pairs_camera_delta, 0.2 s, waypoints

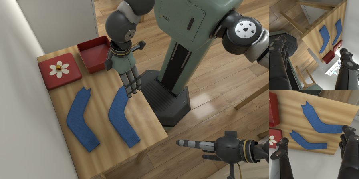R -51 -45 660, -7 48 87, 68 66 -31, 126, tips 0 -75 145, 23 74 147, 0 74 147, -23 74 147. L 203 193 614, -65 16 74, -75 -34 -57, 126, tips 0 76 145, 23 -74 147, 0 -74 147, -23 -74 147. Base. Camera 784, 7 -48 -87

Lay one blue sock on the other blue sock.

R: position x=+0 y=+0 z=+0 rotation rx=-0.1 ry=+0.0 rz=+0.0 | L: position x=-34 y=-13 z=+18 rotation rx=+6.9 ry=+0.8 rz=-1.6 | base forward=+0 left=+0 turn_left=+0.0
